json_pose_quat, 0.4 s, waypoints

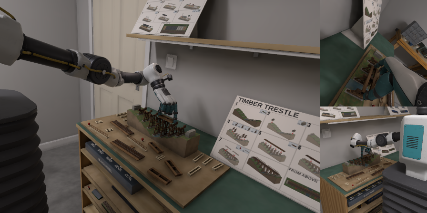R 635 -253 131, -1 -2 -100, -9 -100 2, 58, tips 15 -3 125, 15 96 126, 6 45 63, -10 43 56, -22 42 51. Base. Camera -37 -742 462, 74 59 -32, 65 -76 9
{"arm": {"position": [0.635, -0.253, 0.131], "rotation": [0.009, 0.999, -0.043, -0.005], "gripper": 0.058, "thumb": [0.015, -0.003, 0.125], "index": [0.015, 0.096, 0.126], "middle": [0.006, 0.045, 0.063], "ring": [-0.010, 0.043, 0.056], "little": [-0.022, 0.042, 0.051]}, "base": [0.000, 0.000, 0.000]}

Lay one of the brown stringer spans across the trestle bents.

{"arm": {"position": [0.634, -0.252, 0.124], "gripper": 0.043, "thumb": [0.015, 0.012, 0.127], "index": [0.015, 0.081, 0.128], "little": [-0.021, 0.041, 0.051]}}
